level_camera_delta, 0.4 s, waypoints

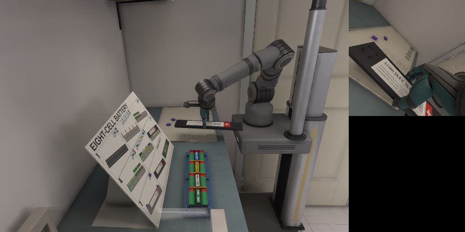R 111 442 898, 1 100 -1, 20 0 98, 53, tips 13 7 105, 18 72 105, 4 73 105. Base. Camera 1389, -2 41 91, 100 6 0

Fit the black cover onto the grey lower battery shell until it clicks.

R526499422500444500485t502532494i499480497m500489498 B500500500
